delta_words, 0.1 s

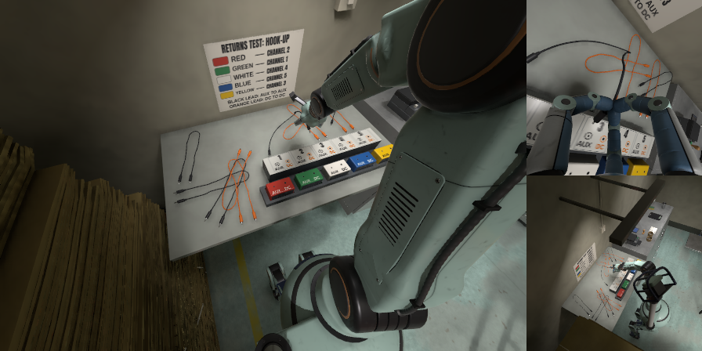R 175 471 561, 2 78 62, 90 -28 33, 0, tips 0 -11 133, 5 3 132, -5 3 132. Base. Camera 1503, 0 85 53, 100 0 0

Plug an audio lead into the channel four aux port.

R right 31 up 26 near 1 tipaway 9 ccw 3t500511492i487492489m512493490
